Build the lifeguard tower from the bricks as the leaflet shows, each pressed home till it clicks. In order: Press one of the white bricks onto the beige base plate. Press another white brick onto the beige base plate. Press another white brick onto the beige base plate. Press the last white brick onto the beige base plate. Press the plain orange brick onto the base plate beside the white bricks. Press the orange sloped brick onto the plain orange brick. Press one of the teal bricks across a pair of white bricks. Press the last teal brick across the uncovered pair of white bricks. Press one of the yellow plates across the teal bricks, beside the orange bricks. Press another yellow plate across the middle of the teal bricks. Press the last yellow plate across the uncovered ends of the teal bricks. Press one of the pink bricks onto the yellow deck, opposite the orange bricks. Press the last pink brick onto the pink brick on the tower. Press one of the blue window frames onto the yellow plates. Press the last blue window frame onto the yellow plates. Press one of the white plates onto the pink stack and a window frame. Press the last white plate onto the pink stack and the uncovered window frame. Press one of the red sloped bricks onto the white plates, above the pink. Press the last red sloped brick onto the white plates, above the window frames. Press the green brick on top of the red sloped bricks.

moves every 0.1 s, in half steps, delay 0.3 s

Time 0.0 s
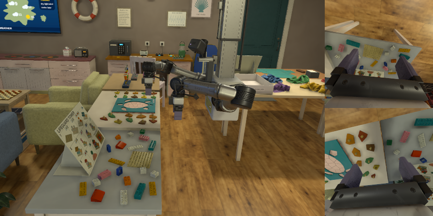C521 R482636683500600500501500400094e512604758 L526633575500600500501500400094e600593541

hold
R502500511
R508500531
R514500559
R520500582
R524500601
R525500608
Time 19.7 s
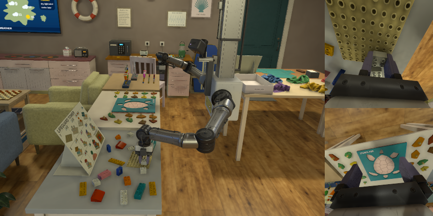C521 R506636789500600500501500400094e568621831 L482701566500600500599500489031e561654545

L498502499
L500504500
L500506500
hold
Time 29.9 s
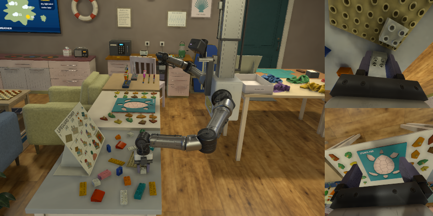C521 R506636789500600500501500400094e568621831 L482704549500600500599500514034e563654544

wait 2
L498482499500504500500
L494462504500506500500
L481446523500512500500e479480505
Re504496501 L461444545500518500500
L445462567500522500500
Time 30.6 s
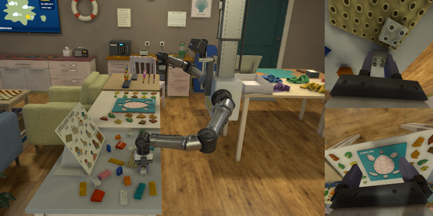C521 R506636789500600500501500400094e568621831 L482703549500600500599500513031e563653544

L438488575500522500500
L447518566500520500500
L461532545500516500500
L481536523500510500500
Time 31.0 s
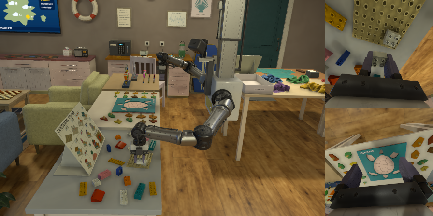C521 R506636789500600500501500400094e568621831 L475692557500600500600500501031e556650547

L493528508499506502500
L499518502
L500512500
hold
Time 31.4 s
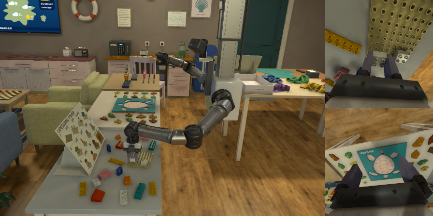C521 R506636789500600500501500400094e568621831 L466698567500600500599500490031e547654554

hold
hold
hold
hold
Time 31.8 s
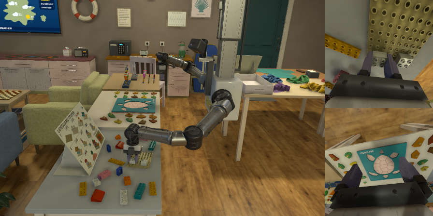C521 R506636789500600500501500400094e568621831 L466700567499600500599500489031e547655555

L500502500501500498500
L502502501
L501504503501500498500
L502504501
L500506500
L500506500
hold
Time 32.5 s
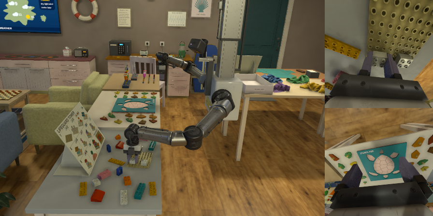C521 R506636789500600500501500400094e568621831 L466701567500600500599500489031e547655555

L500504500
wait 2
L500508500
L500512500
L500516500
L502518501
L502516501
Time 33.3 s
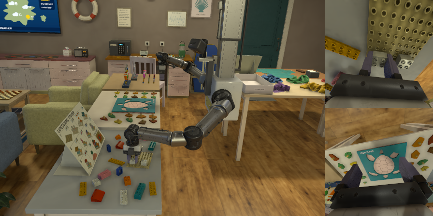C521 R506636789500600500501500400094e568621831 L466701567501600500599499489031e547656555

hold
hold
L502506501500500500510
L502502501500500500512
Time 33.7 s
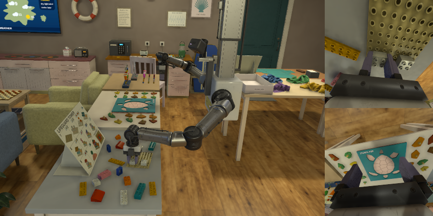C521 R505636789500600500501500400094e568621831 L466702567500600500599500489031e547656555

L502500501
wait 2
L498496499
L500482500
L503464497
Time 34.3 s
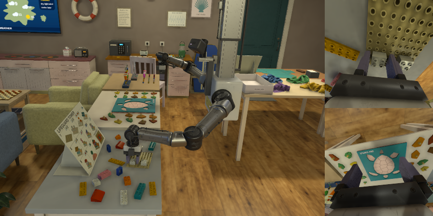C521 R506636789500600500501500400094e568621831 L466702567500600500599500489043e547656555

L516448476
L528438455
L539434438
L544438435
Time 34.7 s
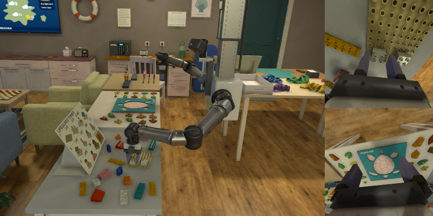C521 R506636789500600500501500400094e568621831 L467697567500600500599500489043e547655554

L542454441
L534470451
L524492464
L515506478
